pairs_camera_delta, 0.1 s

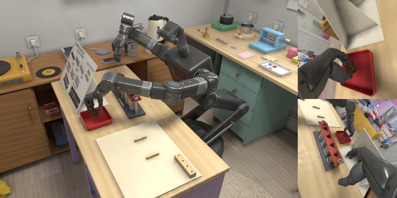R -160 -254 1528, 0 82 57, -45 51 -73, 80, tips 15 0 125, 24 94 125, 7 94 125, -10 40 66, -21 39 60. L -283 60 1335, -6 90 43, 86 27 -44, 28, tips 15 -26 124, 24 -68 126, 6 -69 125, -10 -42 56, -22 -42 51. Base. Camera 878, 0 -82 -57

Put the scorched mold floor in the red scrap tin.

R: position x=+0 y=+0 z=+0 grip=+1 thumb thumb_x=+0 thumb_y=+0 thumb_z=+0 index index_x=+0 index_y=+0 index_z=+0 middle middle_x=+0 middle_y=+0 middle_z=+0 ring ring_x=+0 ring_y=+0 ring_z=-1 little little_x=+0 little_y=+0 little_z=-1 | L: position x=+0 y=+4 z=+2 grip=-15 thumb thumb_x=+2 thumb_y=-21 thumb_z=-6 index index_x=-1 index_y=+11 index_z=-3 middle middle_x=-1 middle_y=+11 middle_z=-4 ring ring_x=+0 ring_y=+0 ring_z=+0 little little_x=+0 little_y=+0 little_z=+0 | base forward=+0 left=+0 turn_left=+0.0
